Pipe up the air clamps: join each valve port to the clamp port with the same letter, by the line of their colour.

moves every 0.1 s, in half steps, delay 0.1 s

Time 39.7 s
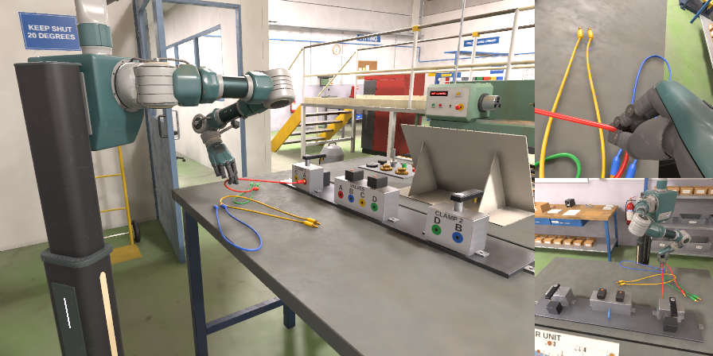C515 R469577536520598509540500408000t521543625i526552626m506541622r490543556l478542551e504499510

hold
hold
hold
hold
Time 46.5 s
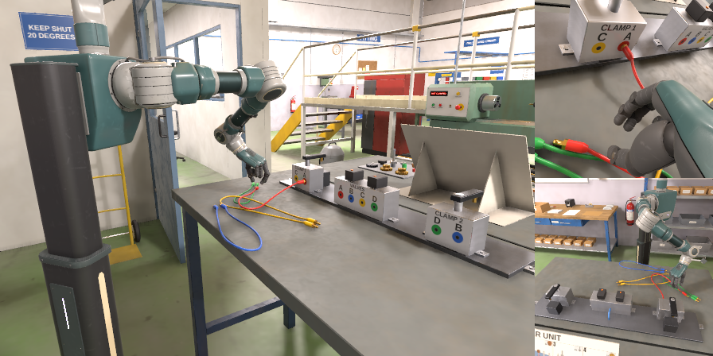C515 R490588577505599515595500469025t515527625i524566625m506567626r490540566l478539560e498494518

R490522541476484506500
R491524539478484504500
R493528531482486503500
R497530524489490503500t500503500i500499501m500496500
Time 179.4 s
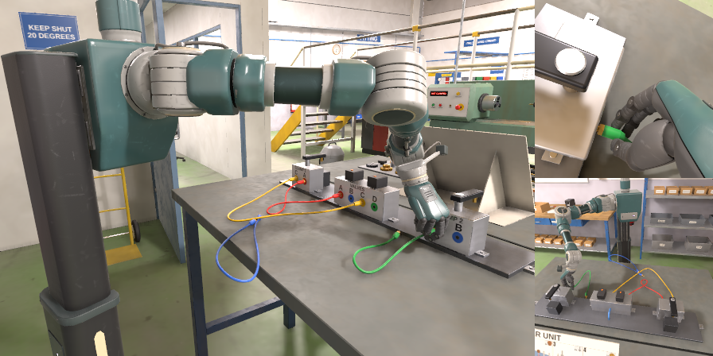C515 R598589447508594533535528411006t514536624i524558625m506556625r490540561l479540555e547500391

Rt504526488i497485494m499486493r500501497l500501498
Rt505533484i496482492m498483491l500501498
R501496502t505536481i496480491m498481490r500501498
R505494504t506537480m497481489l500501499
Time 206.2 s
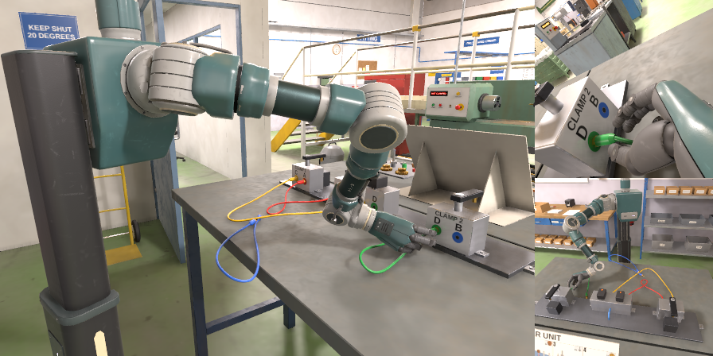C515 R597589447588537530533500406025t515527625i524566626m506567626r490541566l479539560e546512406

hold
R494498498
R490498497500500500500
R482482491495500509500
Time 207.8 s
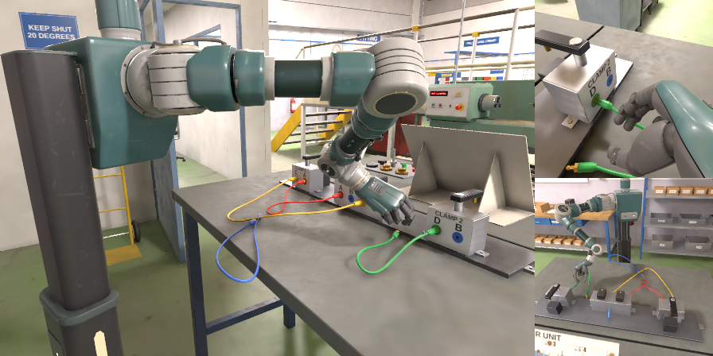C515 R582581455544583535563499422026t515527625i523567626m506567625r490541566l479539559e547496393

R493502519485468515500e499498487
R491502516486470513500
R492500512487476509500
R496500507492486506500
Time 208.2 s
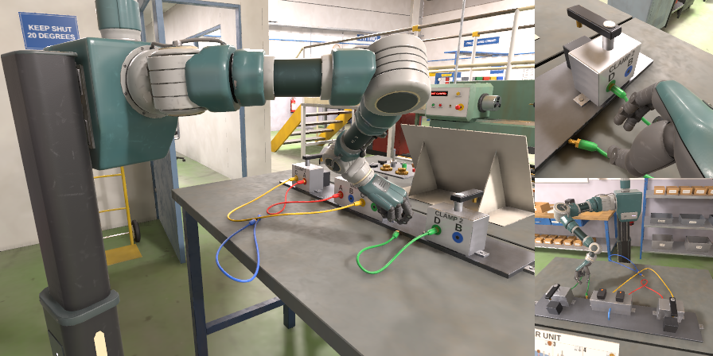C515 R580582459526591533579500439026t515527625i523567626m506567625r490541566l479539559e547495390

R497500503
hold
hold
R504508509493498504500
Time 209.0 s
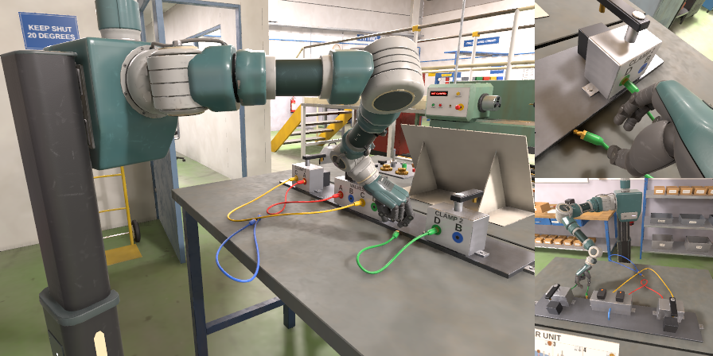C515 R583587463516596522582500442026t515527625i523567626m506567625r490541566l479539559e548495397

R516530523477498514500t500503500i500496500m500497500e496532551
R512536522482498513500t500505499i500497499m500498499
R510544517487498509500t501512497i500494498m500495498r500500498l500500498
R506538514493498504500t500504500i500495500m500496500r500499500l500500501
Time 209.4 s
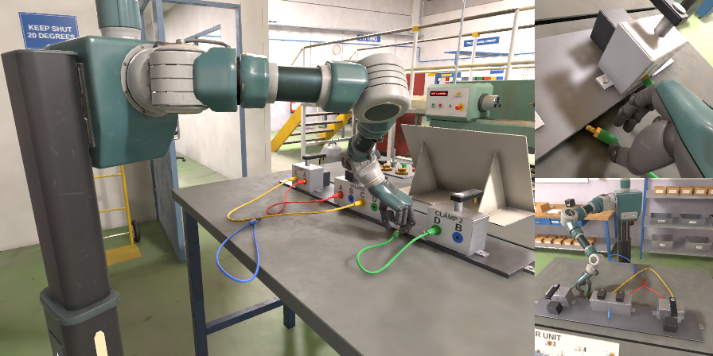C515 R586594467506600508583500444019t515530624i523564625m506565625r490541566l479539559e547500409

R502530507i500498501l500500501
R499516502t499499501i500498501m500498501
R498506499500500500500t500498500i500501500m500497501
Rm500497501
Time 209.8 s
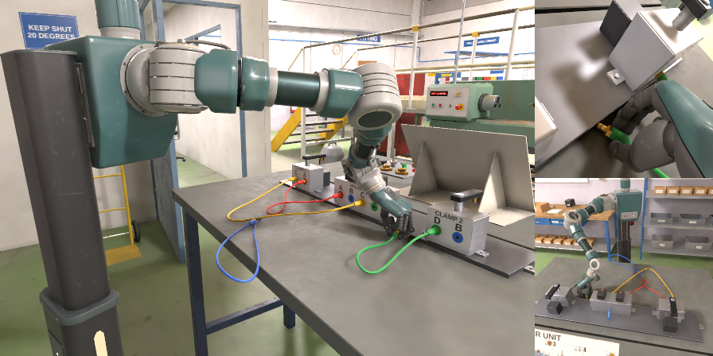C515 R587599468505600506583499444012t515533624i523560625m506561624r490540566l479539560e546504414

Rm500497501
Rt500501500i500499500m500502501
R494504500t501512497i499494498m500498499r500501499l500500499
Rt502522492i499489496m500494497r500500497l501500497
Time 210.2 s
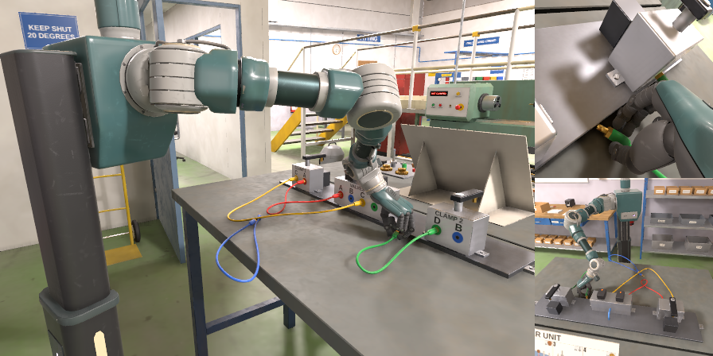C515 R587599468504600505583499444013t515532624i523561625m506559624r490540566l479539560e546504414

Rt503525490i498488496m499489496
Rr500500497l501500497
Rm499489496r500500497l500500498
R492500498r500500497l500500498
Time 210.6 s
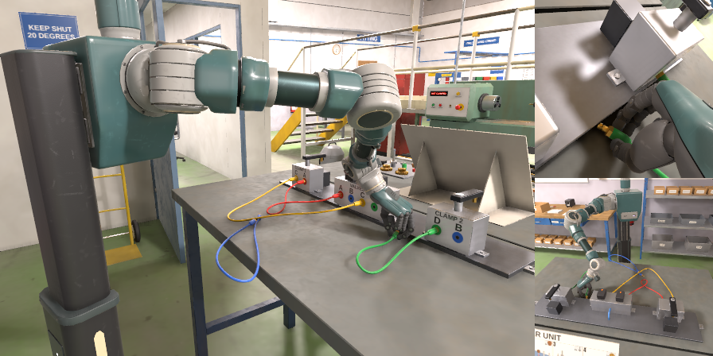C515 R587599468504600505583499444008t515535623i523558625m506558624r491540562l479539556e546504414

R481480493r500500497l500500498
R466456488504504499500
R454438493514510496500r500501498l500501498
R444440501523518494500
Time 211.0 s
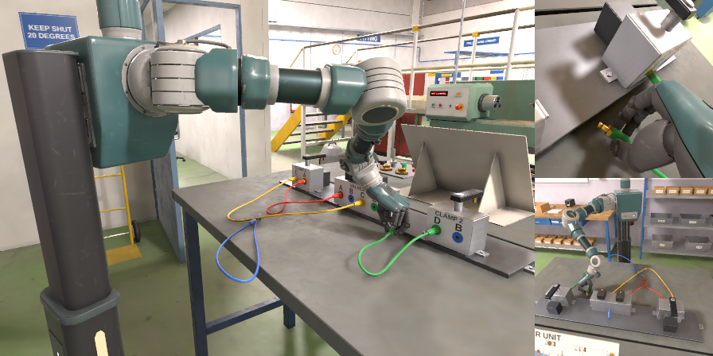C515 R583593467505600507582500443008t515535623i523559625m506558624r491540559l479539554e547501411

R444454515524524494500
R449468527524528494500t502522491r499501499l500501498
R455482541523530494500
R457490548520532495500
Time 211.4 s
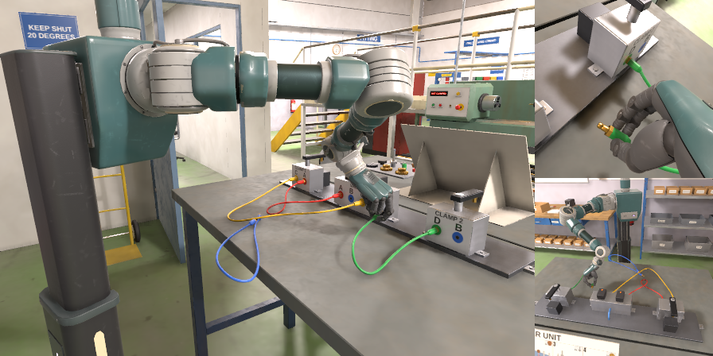C515 R572585473514596525569508428008t515535623i523558625m506558624r490541557l478541551e547498408

R460496553518532495500m500489494r500501499l500501499
R466500555518534497500e490514557
R478512554519530499500e489516555
R492522550518526501500e488526542
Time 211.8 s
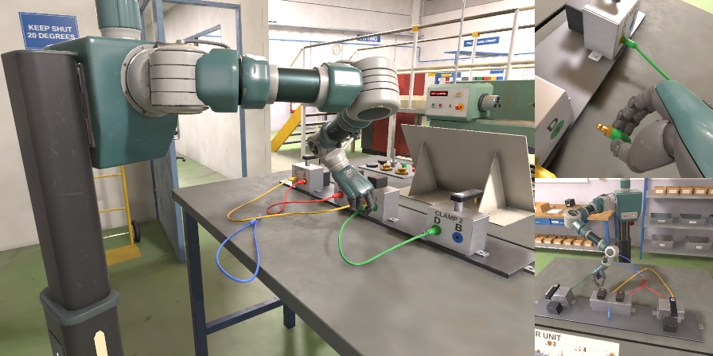C515 R566584483523592532554515417008t515535623i523558625m507558624r490542556l478542551e546500416

R508532538515516504500e490530526
R518532526513508506500e494524515
R515520513
hold
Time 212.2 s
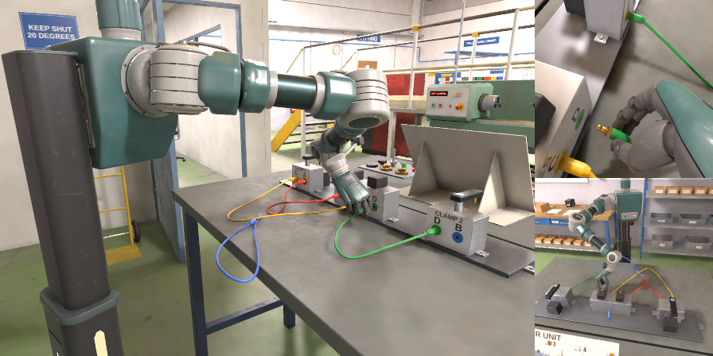C515 R569591491524589538545525414008t515535623i523558625m507559624r490542556l478542551e544505422

hold
hold
R510496507
R523494513
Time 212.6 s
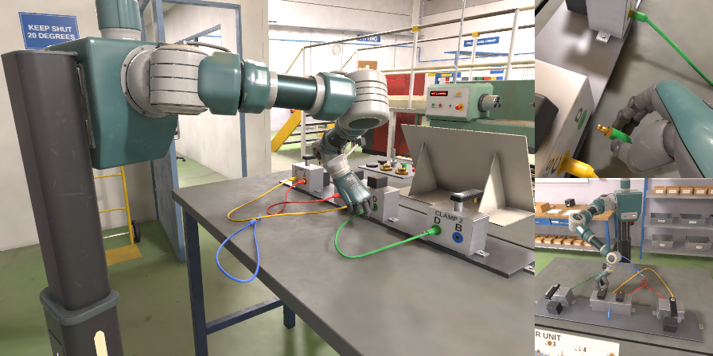C515 R569591491524589539545525414008t515535623i523558625m507559624r490542556l478542551e544506422

R525494515
R516496511
R507498504
hold
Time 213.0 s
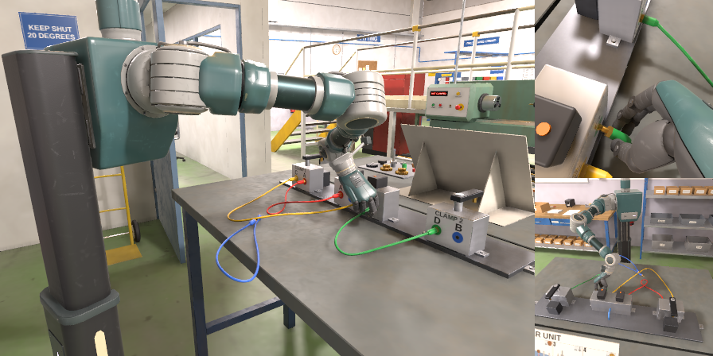C515 R574590493524589539545525414008t515535623i523558625m507559624r490542556l478542551e543506424

hold
hold
R501494502495498509500t504522491i499490496m498488494r500501499
R503490503491496518500
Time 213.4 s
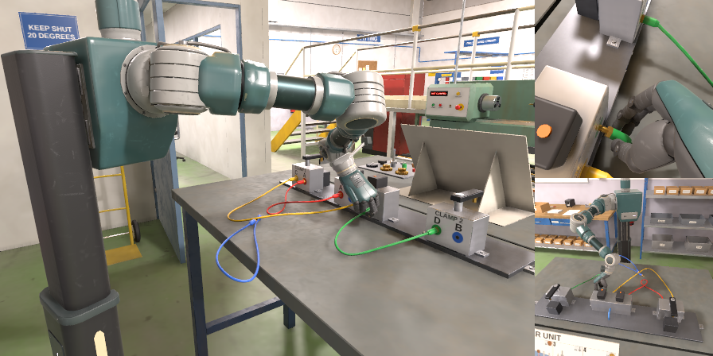C515 R574590493522590538545525414008t514535623i523558625m507559624r490542556l478542551e543506425

R505488504489494524500
R508488502488492526500
R510488503488492526500
R511490505487494523500
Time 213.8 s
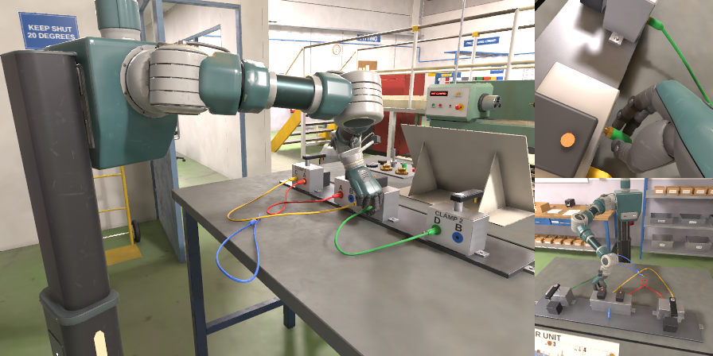C515 R575589493505595532544526414008t514535623i523558625m505559624r490543556l478542550e543505427

R511492505490496520500
R509494507492496514500t504517494i499493497m500491496
R505494504496498507500t501506498i500497499m500497498
Rt500499500i500501500m500501500
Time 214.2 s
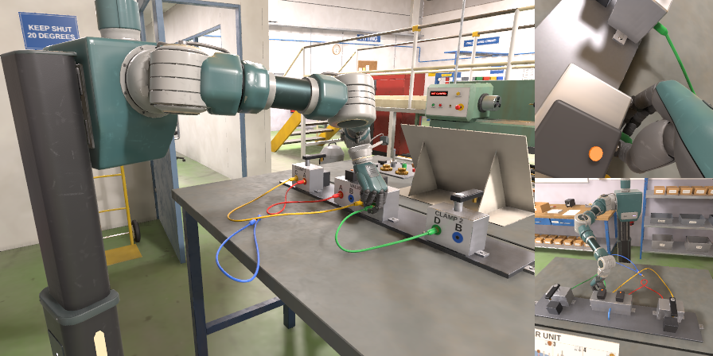C515 R576588494492597525543526413008t513535623i523558625m506559624r490543556l478542550e541506432

Rt500499500i500501500
Rt501498500i500502500m500501500
hold
Rt501497500i500503500m500502500
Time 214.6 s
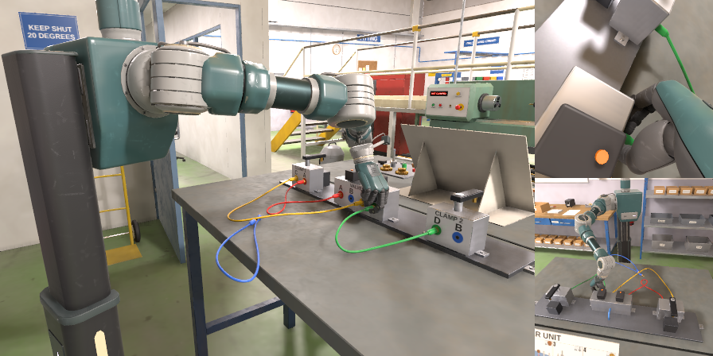C515 R577588494492596525543526413013t513533623i523560625m505562625r490543556l478542550e540506432

R492498498502500494500t501494500i500506500m500506499r500499504l500498503
R487498496503502488500t501494501i500506501m500507500l500499503
R483498495505506481500t501495501m501506500r500498507l501498506
R481500493507508475500i500502500m501502501r500499504l501499503
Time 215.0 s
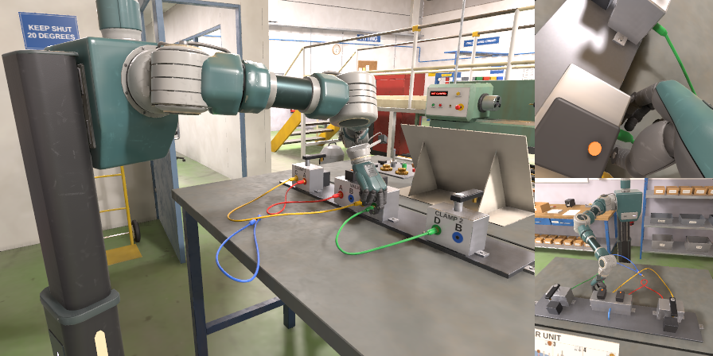C515 R576587494499596527543525413027t514526624i523567626m506569625r490541560l478540554e541505430

R481500495506510471500m501499500r500500504
R485500496507510469500i500501500m500498500r500500502l500500502
R486500498507508467500r500500502
R486502498508508465500r500500502
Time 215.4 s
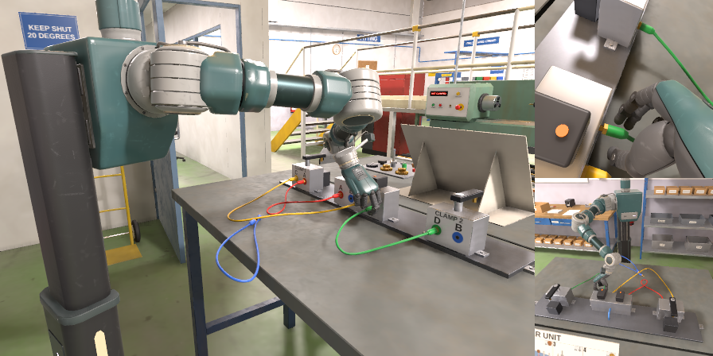C515 R574588493519593531543520412028t515525624i523568625m506569625r490541564l478540557e542504428

R487502496508508463500l500500502
R488502497508508465500r500499501
R488502497508508465500
R488504497508508465500
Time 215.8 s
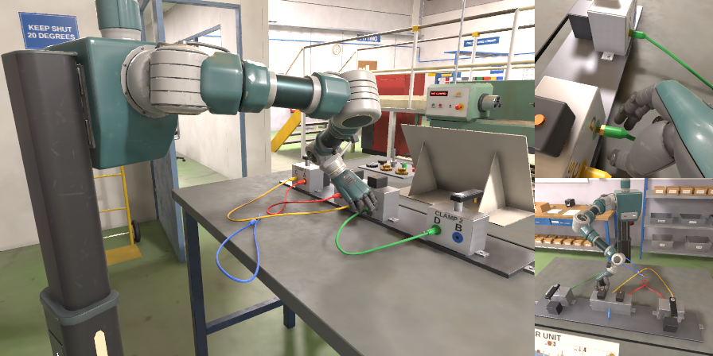C515 R573588493547581534543513411028t515525624i523568626m506568625r490540566l478540559e541506430

R488506497508506463500
R488504497508506463500
R488504497508506465500
R488506497508506465500
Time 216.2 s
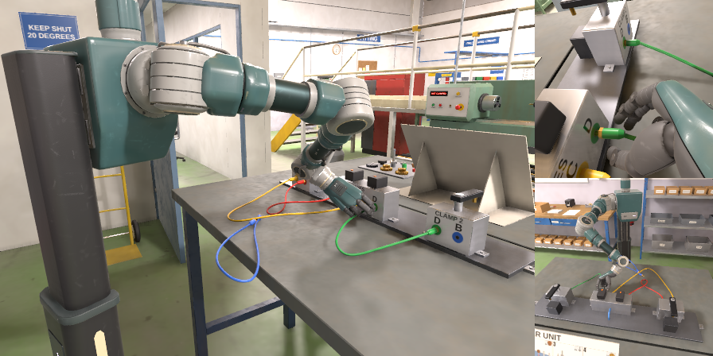C515 R572588493565566536542508410028t515525624i523568626m506568625r490540566l478540559e539509433

R490506497508504463500l501499500
R490506497508504463500
R490504497507502469500
R492504498505502474500l500500501
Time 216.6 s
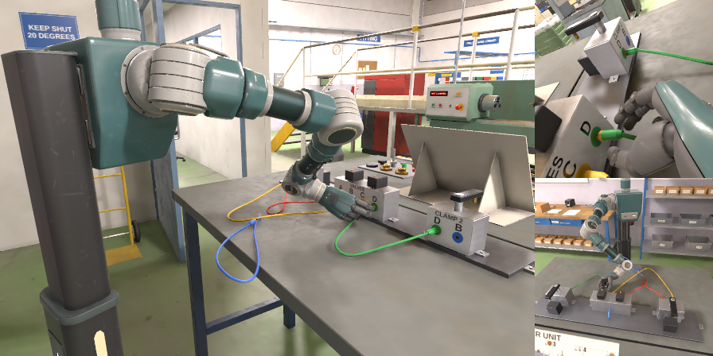C515 R571588493582543538541502409028t515525624i523568626m506568625r490540566l479539559e534517440

R496502499502502484500
hold
hold
R496498499
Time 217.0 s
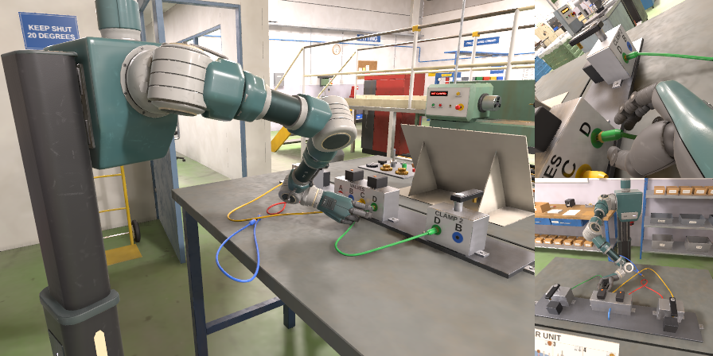C515 R571588493585537538541500409028t515525624i523568626m506568625r490540566l479539560e533519442

Rt500503500i500497500m500498500
R495498495t500505500i500495500m500496500
R496498493t500505500i500494500m500496500
R496500493t500505500i500494500m500496500
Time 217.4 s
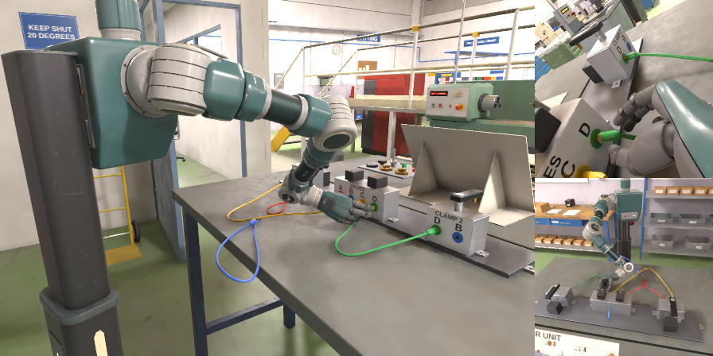C515 R571588492585537538541500409021t515529624i523565626m506566625r490540566l479539560e533518441

Rt500504500i500494500m500496500
Rt500504500i500494500m500496501
Rt500504500i500494500m500496501
Rt500504500i500494500m500495500
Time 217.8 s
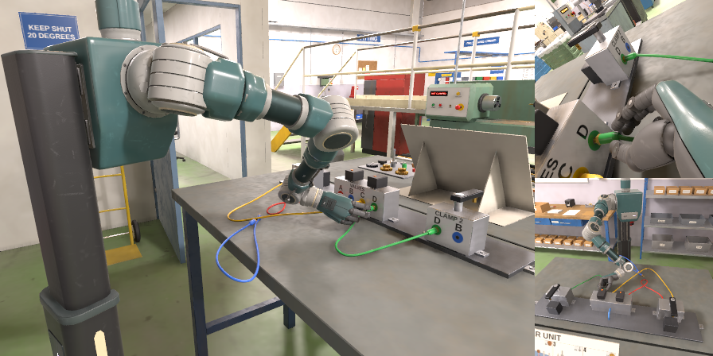C515 R571588491585537538541500409010t515534624i524557626m506561626r490540566l479539560e533518441

Rt500505500i500494500m500494500
Rt500505500i500493499m500494500
Rt500499500i500494499m500494500
Rt500501500m500498499
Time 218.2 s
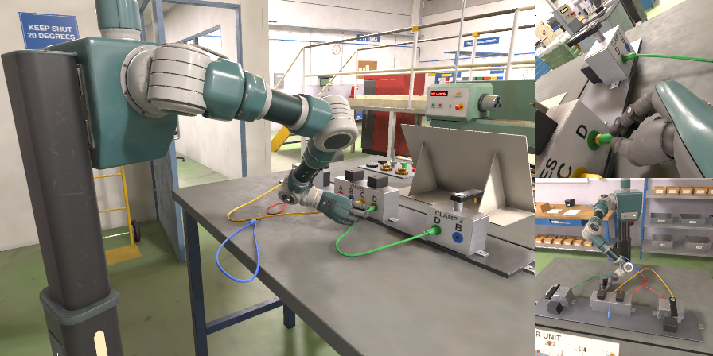C515 R571588491585538538541500409000t515537625i524549625m506555627r490540566l479539560e533519441

Rt501510497i499496498m500494497r500501499l500501499
Ri499497499r500501498l500501498
Rr500500497l500500498
Rr500500497l500500498
R501498502
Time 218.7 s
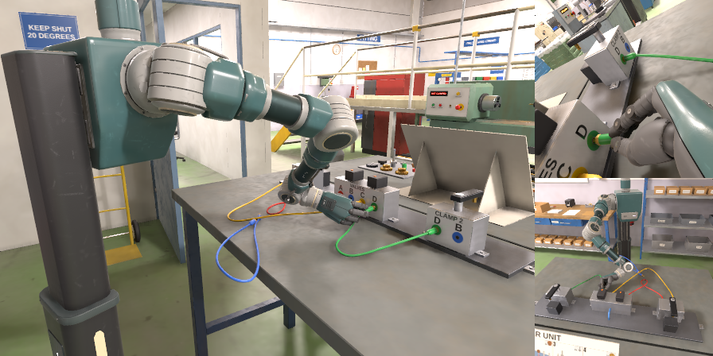C515 R571588491585538538541500409000t515538625i524547625m507555626r491540564l479539558e533519441

R505498505i499497499
R507498506
R510498507t501511497
Rt501510497i499497499
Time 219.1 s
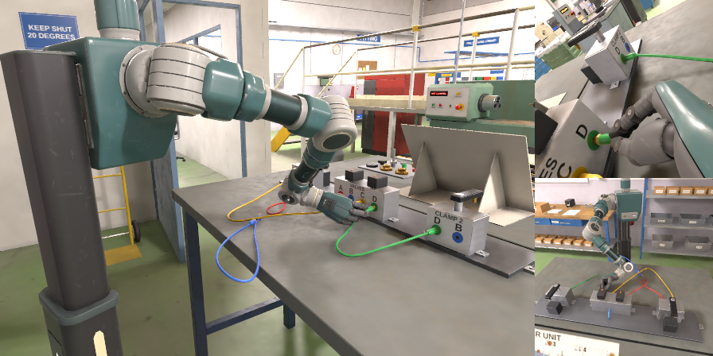C515 R571589491585538537541500409000t515539625i524547625m507555626r491540562l479540557e533519441

Rt501509497
R509498507r499500501
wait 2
R512498508
R516498511
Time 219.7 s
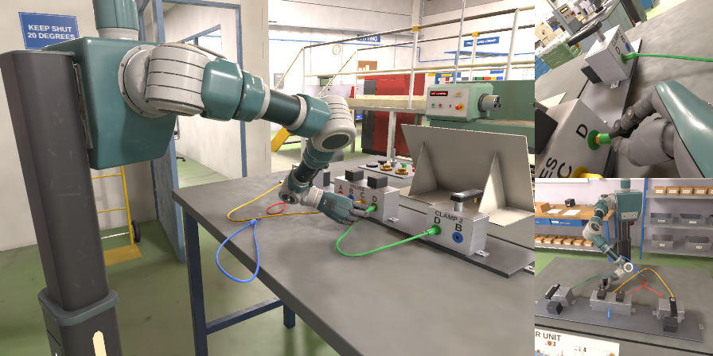C515 R571589491585538537541499409000t515539624i524547625m507555626r490540563l479540557e533519441

R520496512
R523496513
R527496514
R529496516
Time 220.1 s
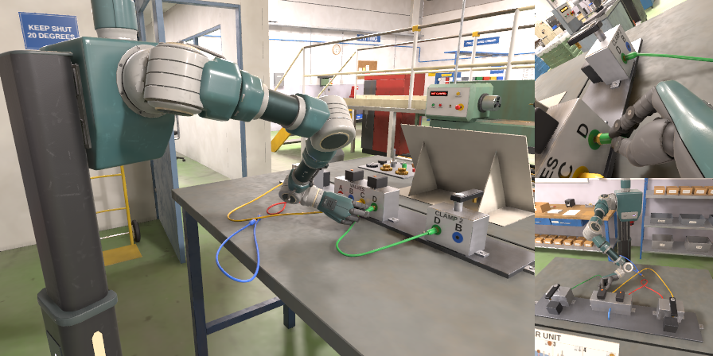C515 R571589492584539537541499409000t515539624i524547625m507556626r490540563l479540557e533519441

hold
hold
R520498512
R514500508
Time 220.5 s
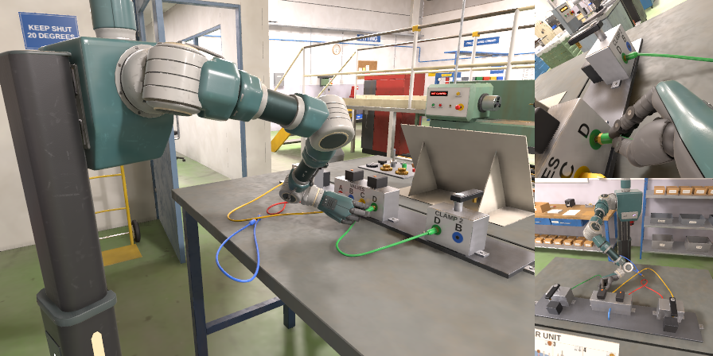C515 R571588492584539537541500409000t514540624i524547625m507557626r490540563l479540557e533519441

R507500504
R503500503
R503496503
R503492505
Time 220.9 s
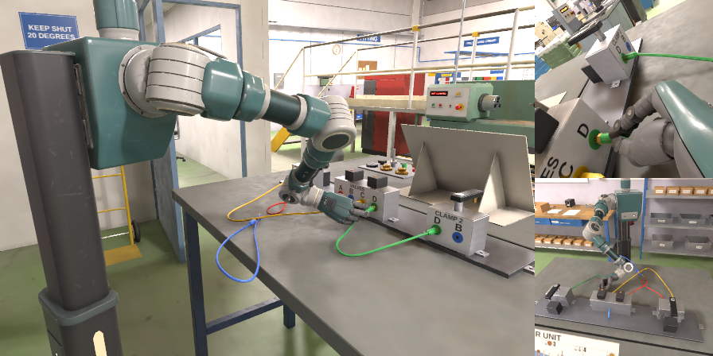C515 R571589492585538537541500409000t514539624i524547625m507556626r490540563l479540557e533519441

R507492506
R510492509
R512494510
R514494510
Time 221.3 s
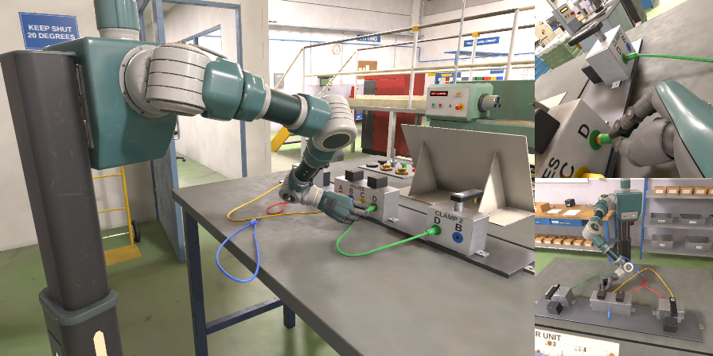C515 R571588492585538537540499409000t514539624i524546624m507556626r490540563l479540557e533518441

hold
hold
R505496505
R499496502
R499492504499502502500
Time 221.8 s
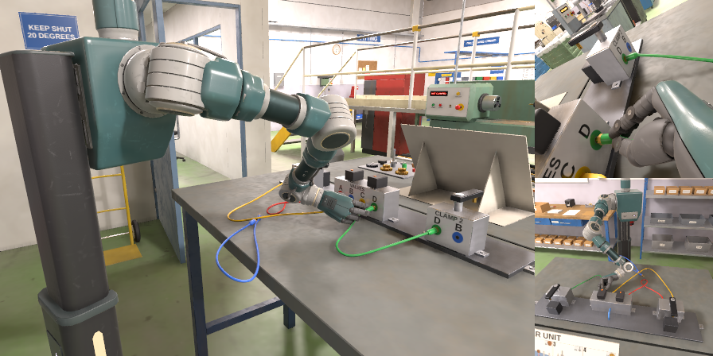C515 R571588492585538537541499409000t514539624i524546624m507556626r490540563l479540557e533518441

R498488506496504507500
R502488507
R508492509499502502500
R509494507
